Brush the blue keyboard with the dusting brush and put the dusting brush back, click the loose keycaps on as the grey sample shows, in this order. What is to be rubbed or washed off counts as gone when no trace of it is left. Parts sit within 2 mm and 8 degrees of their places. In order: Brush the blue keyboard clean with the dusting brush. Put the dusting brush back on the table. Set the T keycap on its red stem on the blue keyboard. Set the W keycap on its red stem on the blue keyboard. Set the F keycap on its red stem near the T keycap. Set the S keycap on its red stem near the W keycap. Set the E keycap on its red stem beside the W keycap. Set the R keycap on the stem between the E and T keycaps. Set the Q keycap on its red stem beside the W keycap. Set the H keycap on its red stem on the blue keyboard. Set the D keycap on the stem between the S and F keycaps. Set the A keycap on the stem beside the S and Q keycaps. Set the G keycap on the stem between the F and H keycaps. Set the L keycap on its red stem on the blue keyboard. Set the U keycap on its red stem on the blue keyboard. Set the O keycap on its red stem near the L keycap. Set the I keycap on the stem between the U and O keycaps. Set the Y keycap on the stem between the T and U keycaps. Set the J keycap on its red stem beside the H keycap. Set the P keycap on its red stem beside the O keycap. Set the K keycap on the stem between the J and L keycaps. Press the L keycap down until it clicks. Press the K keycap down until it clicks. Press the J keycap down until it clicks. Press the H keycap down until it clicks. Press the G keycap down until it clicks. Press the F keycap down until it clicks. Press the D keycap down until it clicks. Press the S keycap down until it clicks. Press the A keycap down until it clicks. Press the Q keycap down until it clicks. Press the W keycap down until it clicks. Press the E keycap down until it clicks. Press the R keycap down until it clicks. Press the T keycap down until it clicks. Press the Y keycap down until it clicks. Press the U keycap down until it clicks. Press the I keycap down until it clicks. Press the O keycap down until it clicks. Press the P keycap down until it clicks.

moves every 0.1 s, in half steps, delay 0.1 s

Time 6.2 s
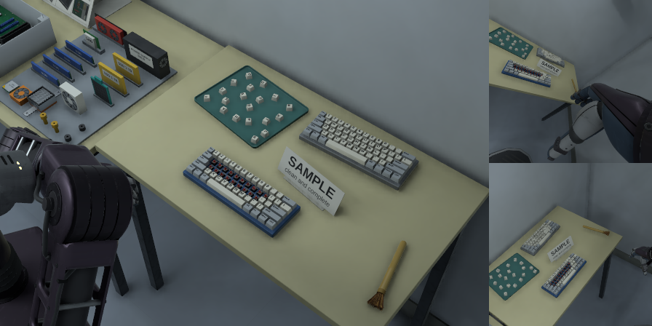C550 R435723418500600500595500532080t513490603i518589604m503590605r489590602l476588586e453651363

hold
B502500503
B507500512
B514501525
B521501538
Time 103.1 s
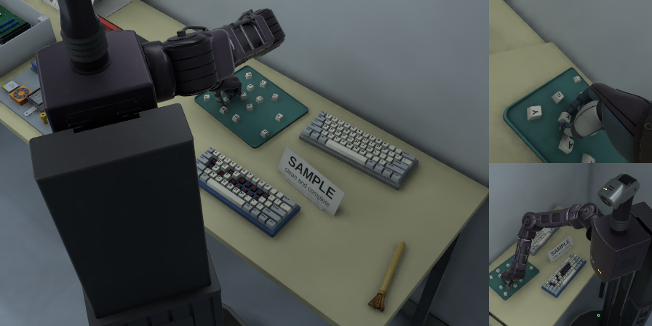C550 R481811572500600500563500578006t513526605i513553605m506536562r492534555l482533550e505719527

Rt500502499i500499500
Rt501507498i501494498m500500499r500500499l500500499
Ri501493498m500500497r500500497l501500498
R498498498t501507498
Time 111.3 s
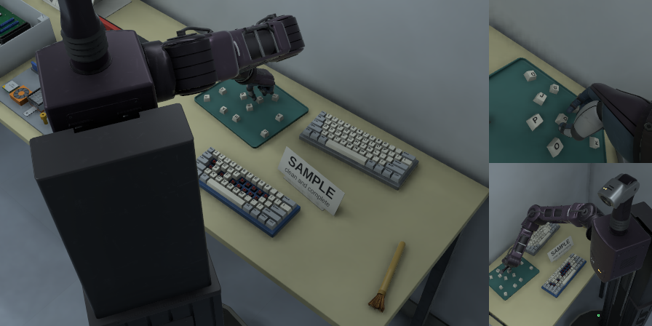C550 R504810573500600500584501555010t513523604i513556605m505537562r492534555l482534549e515718521

hold
hold
R500498500
hold
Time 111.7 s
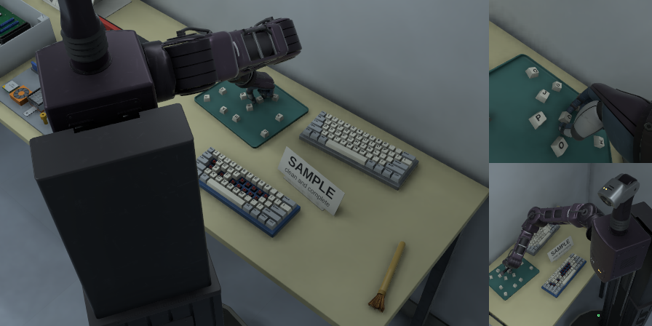C550 R504811573499600500584500555010t513523604i513556605m505537562r492534555l482534549e514720521

hold
Rt500504500i500497500l501499501
hold
Ri500496500
Rt500503500i500496500
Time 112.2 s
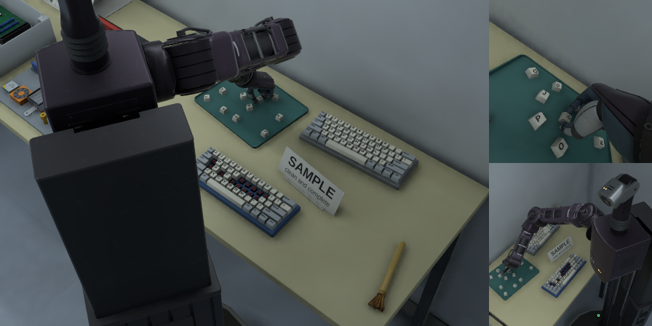C550 R504811573499600500584500555006t513526604i513553605m505537562r492534555l482533550e514720521

Rt500503499i500497499
Rt500506498i501494498m500500497r500500498l500500498
R498496498t500506498
R498490498t500507498i501494498r500500497l500500498
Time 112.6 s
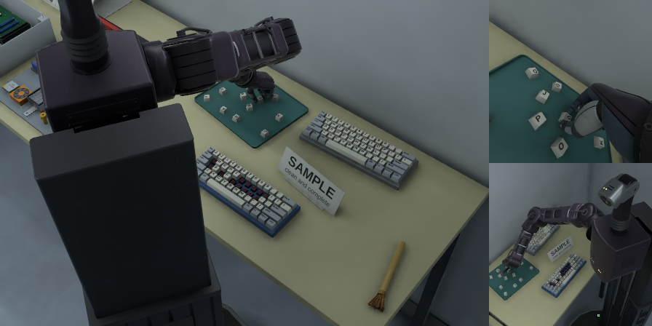C550 R504811573499600500584500555004t513528604i513552605m505537560r492534554l482533548e514720521

R497476494500496500500m500500497l500500498
R493460485500490500500r500500498
R483448465500472500500m500500497r500500498l501501498e545458486
R470444440500450498500
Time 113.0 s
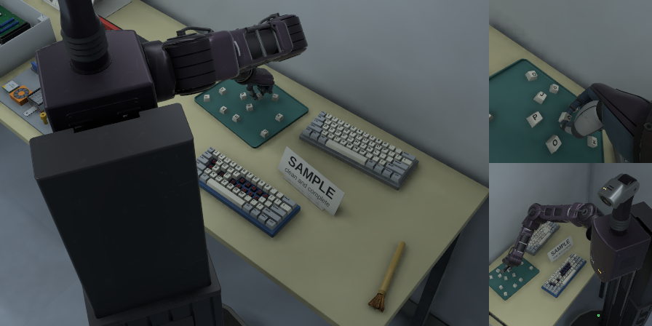C550 R503805570500600500579500561004t513528604i513551605m505537557r492534551l482533546e519715519

R458454418500428500500m500500498r500500498l500501498
R451472400498412500500
R446486391498404500500
R443496385500400500500t501506499r500501499l500501499
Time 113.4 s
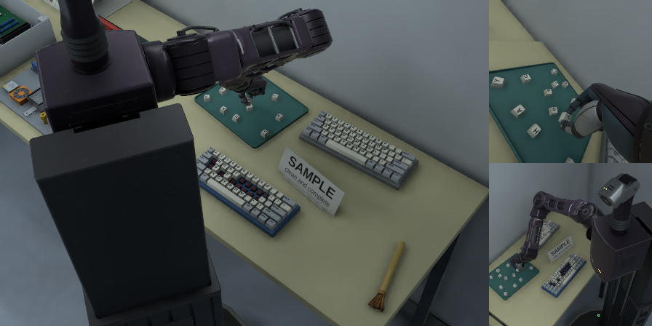C550 R494798552501600500535500594004t513528604i513551605m506537555r492534549l482534544e531707511

R443500383500398500500
R443502385498398500500e527480469
R443502387498400500500
R443506389498400502500r500501499
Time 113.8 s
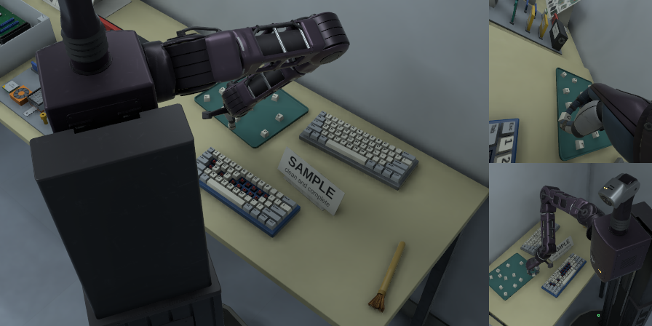C550 R485798533501600500476500597004t513528604i513551605m506537555r492535549l482535544e536705505

R448512398498410502500
R460518419498430500500
R473520446500454500500
R485518473500476500500
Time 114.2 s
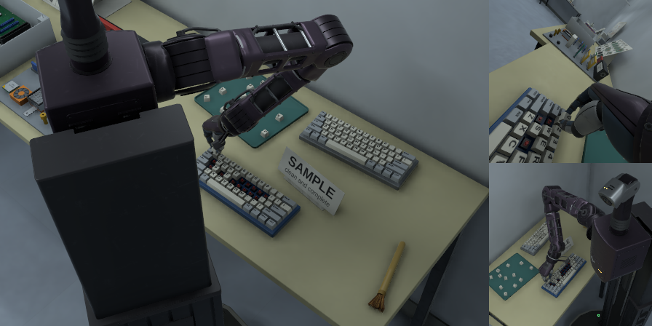C550 R475800514501600500427500569004t513528604i513551605m506537555r492535548l482535544e537706503

R493512491498490500500
hold
hold
hold
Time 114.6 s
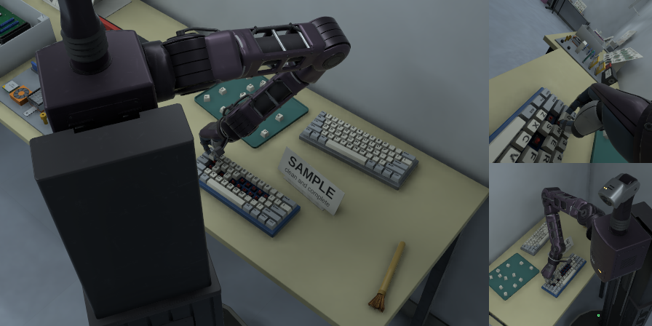C550 R475802513500600500424501565004t513528604i513551605m506537555r492535548l482535544e536707503

R500502500500504500500
R500504500500506500500
R500506500500506500500
R498506500500504500500
R498506500
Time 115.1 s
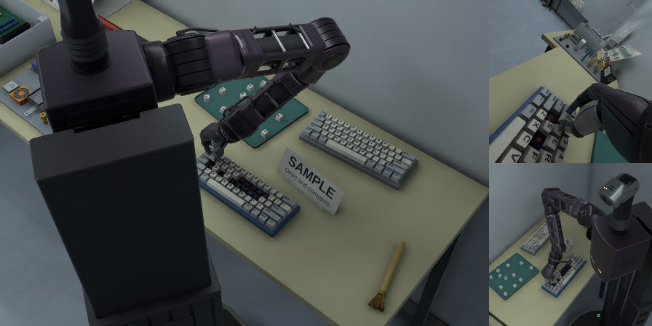C550 R475803513500600499427501568004t513528604i513551605m506537555r492535548l482535544e536708503

R498506500
Rt501507498i500495499
hold
hold
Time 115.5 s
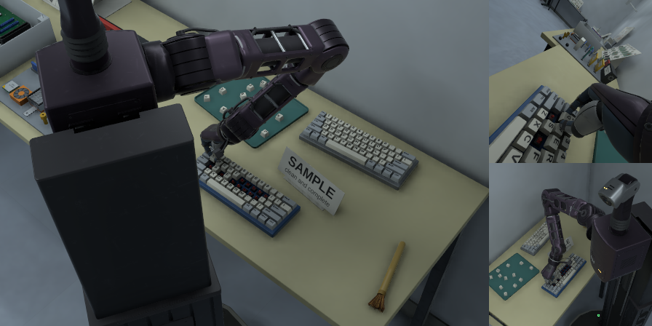C550 R475804513500600500427501568004t513528604i513552605m506537555r492535548l482535544e535709503

hold
Rt501504499i501496499
Rt500501500i500499500
Rt500498500i500502500
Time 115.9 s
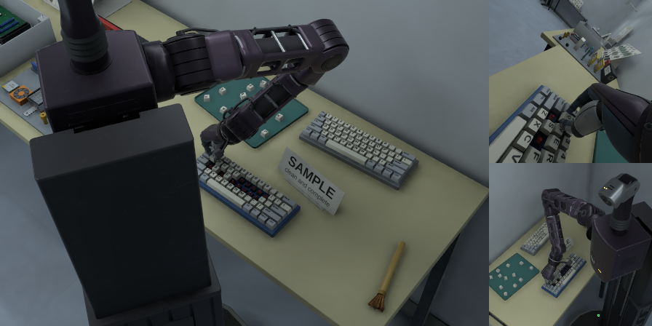C550 R475804513500600499427501568004t513528604i513552605m506537555r492535548l482535544e535709503

Rt500496500i500503500
Rt500497500
Rt500497500m500500501r500500501l500500501
Rm500500502
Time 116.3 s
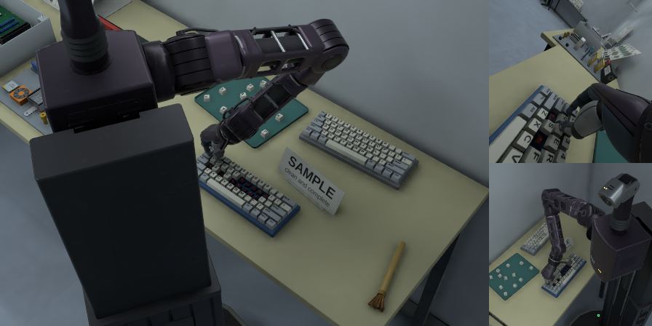C550 R475804513500600499427501568009t513524604i513555605m506537555r492535549l482535544e535709503

Rr500500501
R498496500r500499501
R498490502l500499501
R503482516m500500502r500500502l500499502
R512474539t500499500m500500504r500500502l500499503
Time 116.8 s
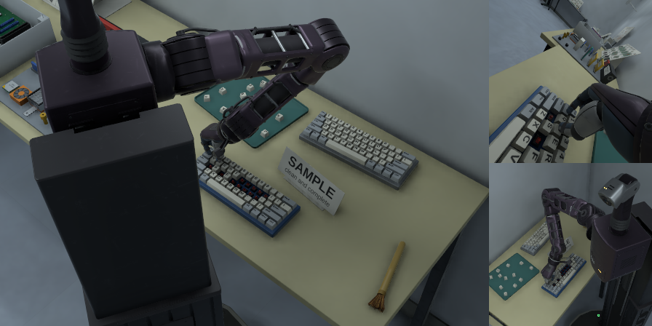C550 R475802514500600499427501568010t513524604i513556605m506537557r492535550l482534545e536707503

R521472572m500500504l501499503
R532478605502498500500m500499503r500500502
R538488627502496500500m500500502l500499502
R543498637500496500500r500500502
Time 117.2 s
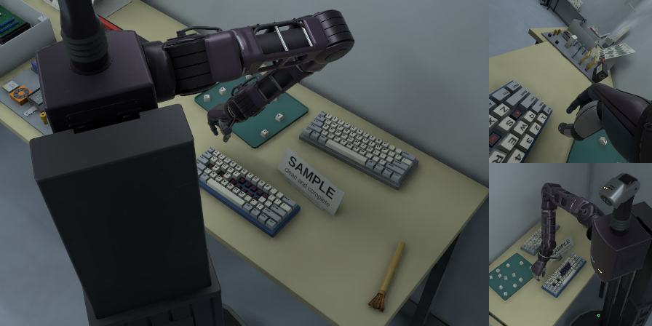C550 R482798533500600500426500567010t513523604i513556605m506536561r492535553l482533549e537702504

R538506627500496500500
R530514606r500500502
R521518572
R511516537r500499501l501500501
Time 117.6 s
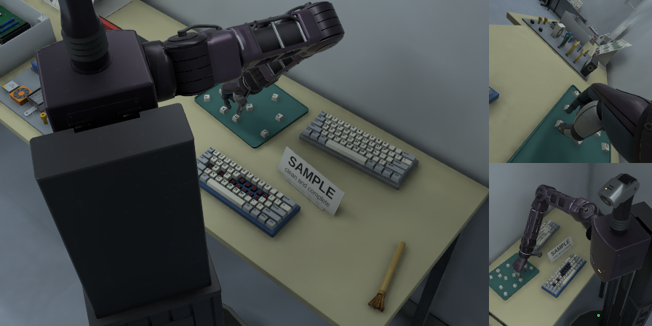C550 R488801554500600499425500566011t513523604i513556605m506536562r492535555l482532549e532703511

R503510514
R500504502
hold
hold
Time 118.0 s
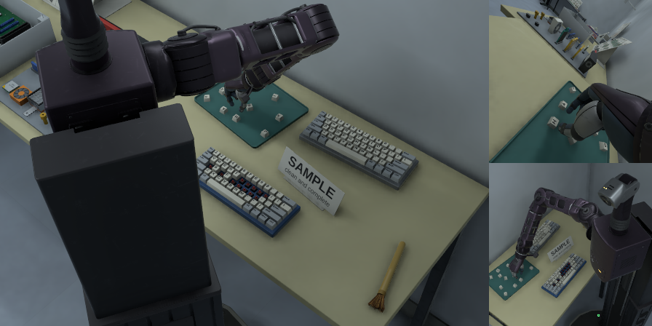C550 R489802556500600500425500566011t513523604i513556605m506536562r492534555l483532550e531705511

hold
hold
hold
R498498498
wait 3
R498512496500496500500
R495526494500494500500
R495536494500494500500
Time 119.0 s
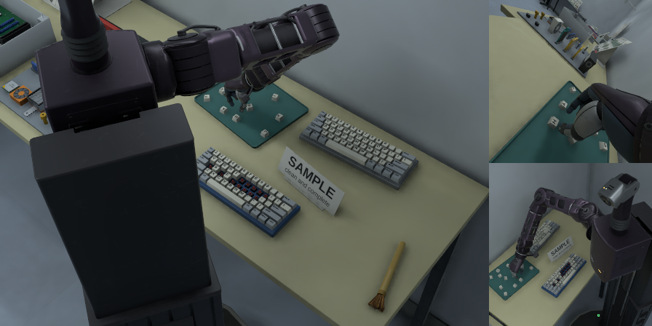C550 R489804556500600500424500565011t513523604i513556605m506536562r492534555l483532550e531707511

R496536496500496500500
R498530496
R496520498
R498508498
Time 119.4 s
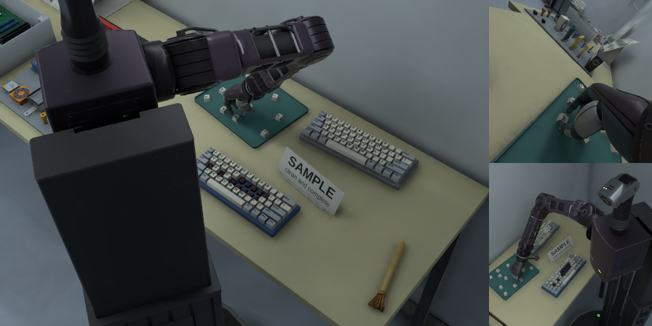C550 R488811555500600500422500563011t513523604i513556605m506536562r492534555l483532550e529713510

hold
hold
hold
Rt500504500i500495500
hold
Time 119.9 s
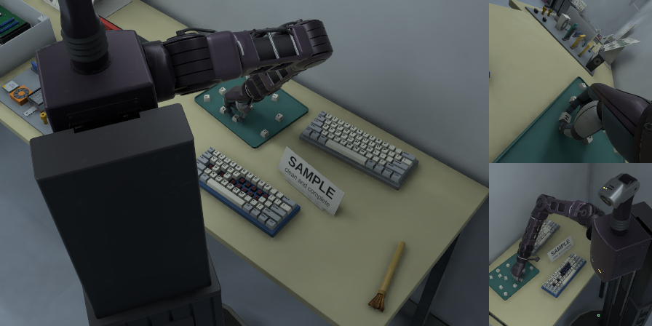C550 R488811555500600500422500563010t513523604i513556605m506536562r492534555l483532550e529713510

Rt499504500
Rt499500500
Rt500504499i501494498m500500499r500500499l500500499
R498500500t501506498i501492497m500500497r500500497l500500498
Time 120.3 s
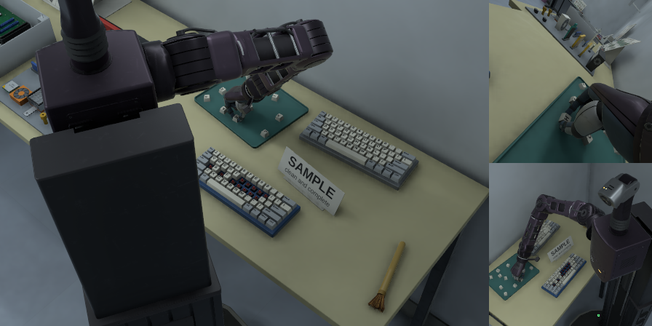C550 R488811555500600500422500563006t513526604i513552606m506536562r492534555l483532550e529713510

R498496500t501507498
R498490500t501507498i501494498m500500497r500500497l501500498
R498478496500496500500m500500497l501500498
R499466492500488500500i501494499r500500498
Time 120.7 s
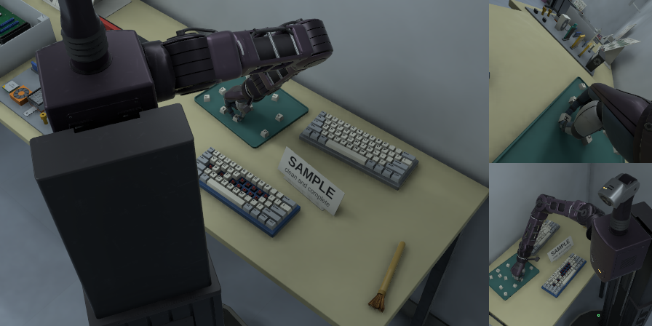C550 R488810555500600500422500563004t513526604i513550605m506537558r492534552l483532548e529711511

R500456480500472500500m500500497r499500498l500500498
R501452466500450500500e518460496
R501454450500430500500e519466490
R502464438500414498500e515478489
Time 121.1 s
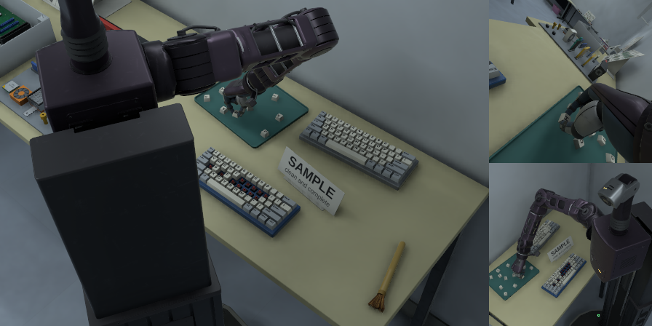C550 R488803551500600500412500548004t513527604i513550605m506537555r492533550l483533546e532705511

R500476434500406498500m500501499r500501499l500501499e504486500
R500488432500402500500
R500496432498402500500
R500500432498402500500
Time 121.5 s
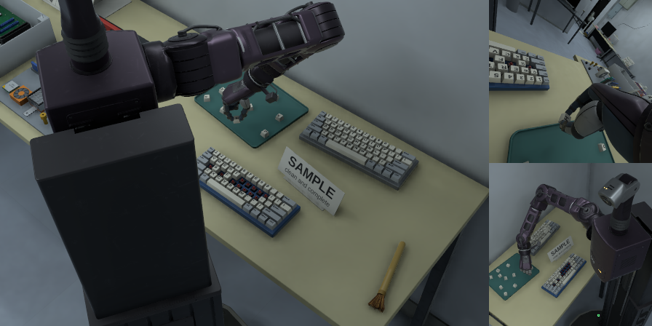C550 R489798537500600501402500480004t513527604i513550605m506538554r492534549l482534545e533702510

R500500434498404498500
R502500432498404498500
R502500432500402498500
R500500432500402500500
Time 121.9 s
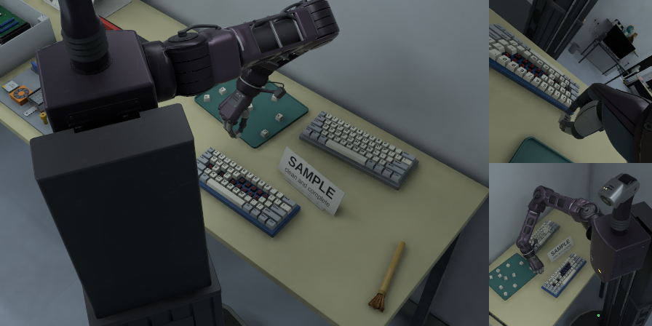C550 R490798524500600501434501425004t513527604i513550605m506538554r492534549l482534545e530702514

R500500432500402500500
R500500432498402498500
R500500432498402498500
R500500432500402498500
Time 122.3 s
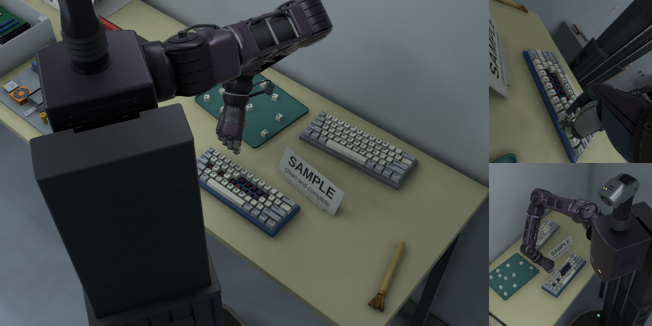C550 R490798511500600501495501400004t513527604i513550605m506538554r492534549l482534545e526704518

R500502432500404500500
R500506434500406500500
R501510442500418500500
R500514454500436498500
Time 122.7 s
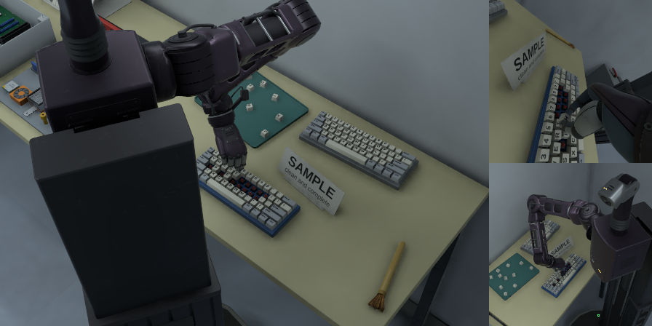C550 R490798499499600501550501414004t513527604i513550605m506538554r492534549l482534545e521707521

R499516470500460498500
R499514486500480500500
R499510494
hold
